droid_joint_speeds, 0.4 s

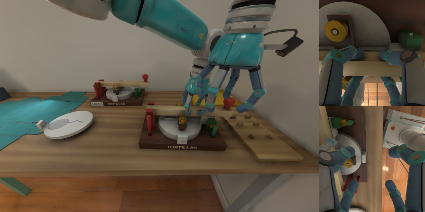R joints 82 33 -72 102 -94 90 118, 405 -58 214, 0 0 -100, -84 54 0, 71, tips 0 -42 123, 41 0 123, 0 42 123, -42 0 123. L joints 90 4 -99 43 -74 70 21, 523 -19 107, 0 1 -100, 85 -53 -1, 36, tips 0 24 122, 24 0 123, 0 -26 122, -26 0 123. Torso joints 562. Base. Head 14 31. Camera 163 22 329, 83 21 -52, 25 -97 0

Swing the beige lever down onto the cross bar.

[0.00, 0.00, 0.00, 0.00, 0.00, 0.00, 0.00, 0.44, 0.000, 0.000, 0.000, 0.000, 0.000, 0.000, 0.000, 0.000, 0.000, 0.000, 0.000, 0.000, 0.00, -0.01, 0.00, -0.02, 0.01, 0.02, -0.01, 0.69, 0.000, 0.044, 0.018, 0.061, -0.003, 0.028, 0.003, -0.063, 0.028, -0.063, -0.003, 0.026, 0.000, 0.000, 0.000, 0.000, 0.00, 0.00]
